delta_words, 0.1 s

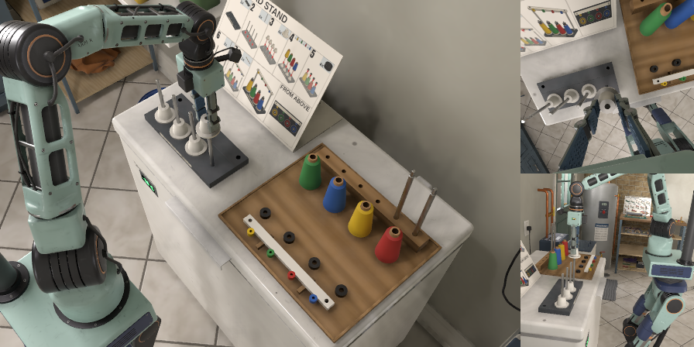R -131 997 865, 1 100 -1, 63 -1 -77, 35. Base. Camera 1209, 0 82 58, 100 1 0

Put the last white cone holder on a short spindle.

R down 5 tipaway 0 close 8 B500500500
